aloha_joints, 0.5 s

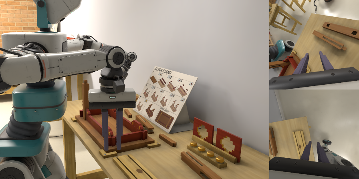R joints 74 96 -69 125 -85 93 -61, 310 -420 157, 0 0 -100, -100 0 0, 25. L joints 98 62 -118 63 -67 109 -36, 347 490 107, -58 -19 -79, 40 78 -48, 48. Torso joints 340. Base. Camera 260 -1156 494, 15 96 -22, 99 -15 1
[1.705, 1.085, -2.065, 1.094, -1.162, 1.903, -0.626, 0.37, 1.295, 1.675, -1.200, 2.184, -1.492, 1.629, -1.058, 0.19, 0.340, 0.000, 0.000, 0.000]

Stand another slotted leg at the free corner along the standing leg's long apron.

[1.693, 1.042, -2.142, 0.906, -1.171, 1.837, -0.429, 0.37, 1.296, 1.674, -1.199, 2.183, -1.490, 1.633, -1.058, 0.19, 0.339, 0.000, 0.000, 0.001]
